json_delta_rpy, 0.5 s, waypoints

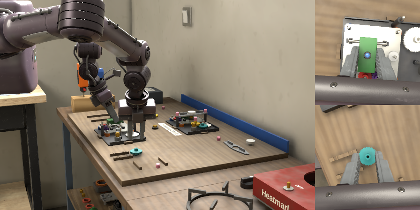R 434 -139 84, 3 34 -94, 100 -9 0, 24. L 398 121 72, 42 7 -91, 17 -99 0, 27. Base. Camera 222 -1383 487, 21 95 -24, 98 -22 -1

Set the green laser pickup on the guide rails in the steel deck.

{"right": {"position": {"x": -0.3, "y": 0.5, "z": 0.5}}, "left": {"position": {"x": -0.4, "y": -0.2, "z": -5.4}, "rotation": {"roll": 0.0, "pitch": -0.1, "yaw": 0.5}, "grip": 0.00}}
